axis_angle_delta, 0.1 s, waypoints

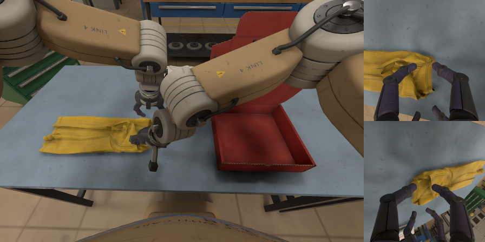R 329 123 67, 27 46 -85, -5 89 46, 32, tips 0 -24 146, 0 24 147. L 459 127 65, 18 20 -96, 1 -98 -20, 32, tips 0 25 146, 0 -24 147. Base. Head 0 52. Camera 105 1 484, 61 0 -79, 0 -100 0

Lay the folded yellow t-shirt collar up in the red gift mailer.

right position: 0.1 0.0 0.1; gripper: 3.1; thumb: 0.0 0.2 0.0; index: 0.0 -0.1 0.0
left position: 0.0 0.0 0.1; thumb: 0.0 0.1 0.0; index: 0.0 0.0 0.0
base: 0.0 -0.1 0.0
head: -0.3 -0.6
